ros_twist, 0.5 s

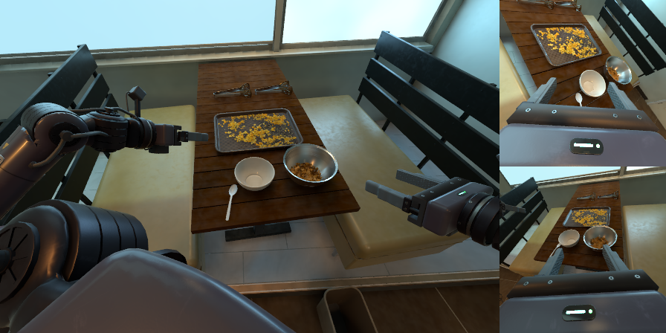R 480 -16 1236, 42 80 -44, 86 -50 -8, 75. L 382 456 1180, 82 -6 -57, 15 -94 31, 99. Camera 118 49 1555, 54 40 -74, 60 -80 0

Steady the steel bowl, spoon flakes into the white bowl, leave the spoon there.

right_twist: {linear: {x: 0.174, y: 0.083, z: -0.159}, angular: {x: -0.08, y: 0.11, z: -0.38}}
right_gripper: {position: 0.058}
left_twist: {linear: {x: 0.015, y: -0.104, z: -0.203}, angular: {x: 0.18, y: -0.05, z: 0.34}}
left_gripper: {position: 0.060}
